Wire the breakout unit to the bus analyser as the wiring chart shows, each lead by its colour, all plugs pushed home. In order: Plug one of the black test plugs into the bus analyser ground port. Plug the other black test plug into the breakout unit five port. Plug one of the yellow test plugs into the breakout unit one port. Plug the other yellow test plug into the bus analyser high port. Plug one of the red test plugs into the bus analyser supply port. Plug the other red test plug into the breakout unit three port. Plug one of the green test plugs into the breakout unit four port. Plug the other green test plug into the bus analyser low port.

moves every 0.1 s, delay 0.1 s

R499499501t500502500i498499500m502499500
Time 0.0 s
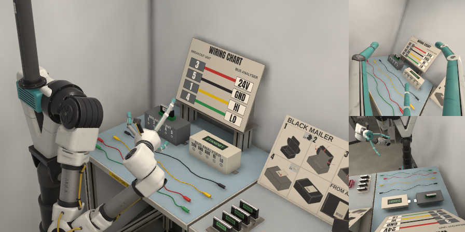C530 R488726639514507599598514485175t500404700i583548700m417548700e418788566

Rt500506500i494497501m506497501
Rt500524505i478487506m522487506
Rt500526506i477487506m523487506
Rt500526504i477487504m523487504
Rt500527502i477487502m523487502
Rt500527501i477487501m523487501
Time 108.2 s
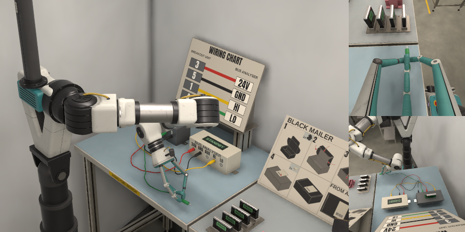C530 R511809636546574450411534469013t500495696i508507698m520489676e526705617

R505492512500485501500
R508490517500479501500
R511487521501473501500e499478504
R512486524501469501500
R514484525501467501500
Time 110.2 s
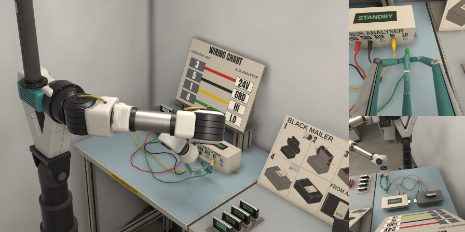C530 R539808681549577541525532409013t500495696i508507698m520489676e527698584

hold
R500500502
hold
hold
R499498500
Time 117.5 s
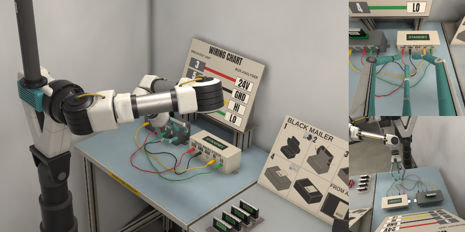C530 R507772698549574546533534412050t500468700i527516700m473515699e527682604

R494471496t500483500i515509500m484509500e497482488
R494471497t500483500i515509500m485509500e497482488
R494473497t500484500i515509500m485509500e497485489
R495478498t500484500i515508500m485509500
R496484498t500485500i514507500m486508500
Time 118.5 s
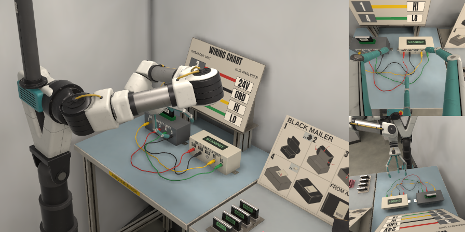C530 R505760696549574546533534412120t500434700i558533700m443533699e525674601

hold
hold
hold
hold
hold
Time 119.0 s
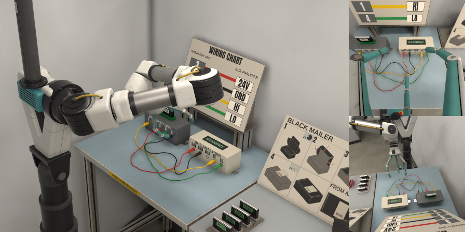C530 R505760696549574546533534412120t500434700i558533700m443533699e525674601

done
